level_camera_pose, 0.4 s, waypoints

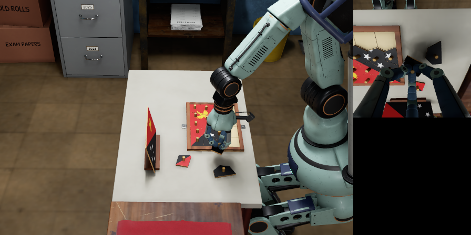R 157 1111 1145, 0 100 0, -51 0 -86, 4, tips 0 -9 146, 9 5 147, -9 5 146. Base. Camera 1178, 1 66 75, 100 -1 0
R539778536500600500449500414004t500500500i500500500m500500500 B500500500

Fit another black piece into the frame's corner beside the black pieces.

R551778551500600500487500401000t500513493i483490489m516491490
